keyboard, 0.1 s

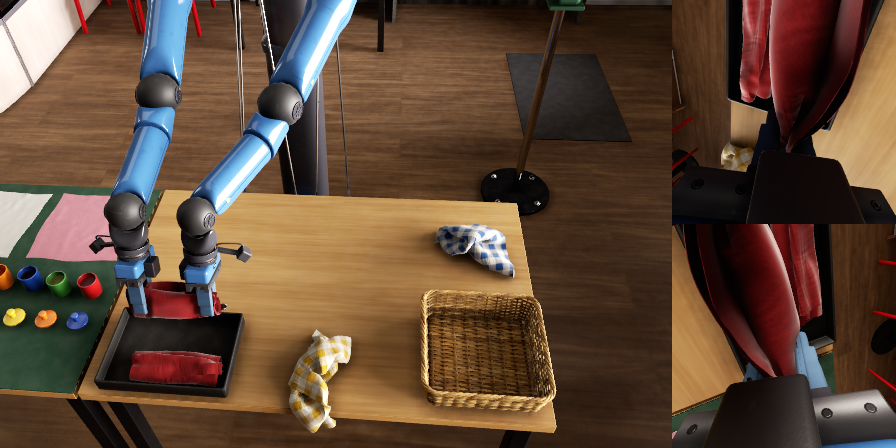R -450 1014 759, -2 95 -31, -11 -31 -94, 26. L -309 1020 751, -3 96 -28, 9 29 95, 13. Base. Camera 1156, -2 72 70, 100 3 0

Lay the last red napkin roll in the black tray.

R> f9 x6 L> f9 x4
